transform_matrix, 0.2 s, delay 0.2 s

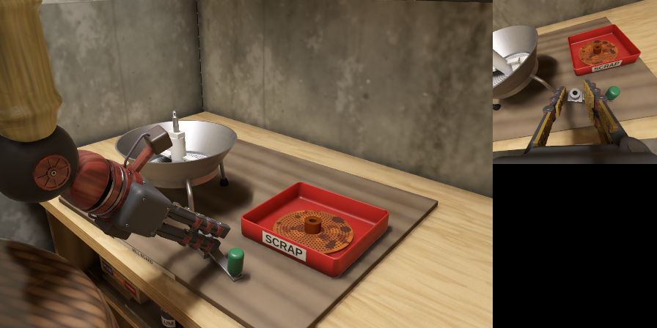R 440 -27 62, 72 -24 -64, -44 -89 -15, 40. Camera -39 -300 405, 84 35 -40, 38 -93 -2
matrix: 0.535 -0.435 0.724 0.440 -0.391 -0.887 -0.244 -0.027 0.749 -0.153 -0.645 0.062; gripper: 0.040

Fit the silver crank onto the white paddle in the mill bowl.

matrix: 0.536 -0.436 0.723 0.441 -0.392 -0.887 -0.244 -0.027 0.748 -0.152 -0.646 0.062; gripper: 0.013
